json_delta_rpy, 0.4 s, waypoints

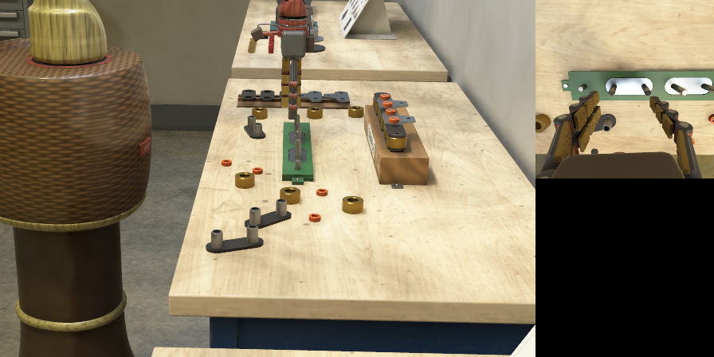R 488 190 87, 0 1 -100, 25 -97 -1, 83. Base. Camera 891 -1743 623, -22 92 -34, 97 23 1

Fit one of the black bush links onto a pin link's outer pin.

{"arm": {"position": {"x": -87.0, "y": 40.7, "z": -5.0}, "rotation": {"roll": -0.6, "pitch": -0.1, "yaw": 9.9}, "grip": 0.73}, "base": {"forward": -0.2, "left": 0.6, "turn_left": 0.0}}
